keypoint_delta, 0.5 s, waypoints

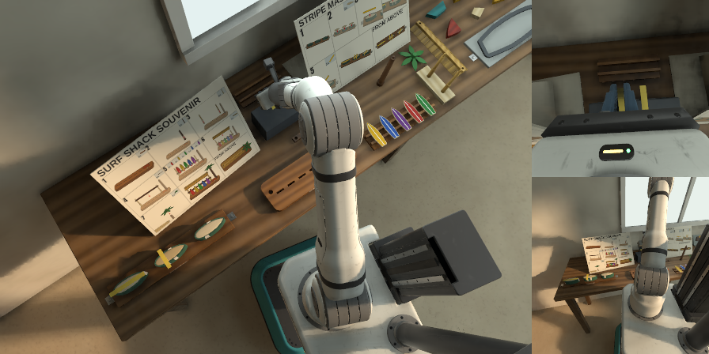R -10 1085 610, -33 82 47, 82 -1 58, 12. Base. Camera 1184, -1 96 30, 100 1 0

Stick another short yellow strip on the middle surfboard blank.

R495417456477508415445510429 B500500500
